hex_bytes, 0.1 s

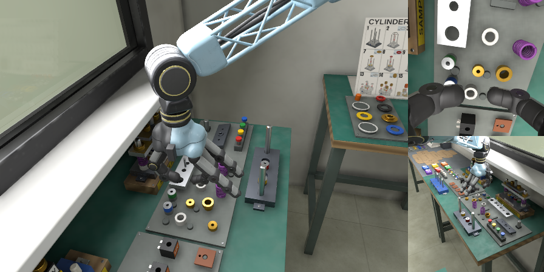R -76 472 454, -1 100 -1, 98 0 -19, 26, tips 0 -26 158, 30 125 157, 0 23 161, -30 122 159. Camera 561, -4 60 80, 100 7 0

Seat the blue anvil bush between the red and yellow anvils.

78178B8817FC803934D4B8008008008008008008008008008007F4800
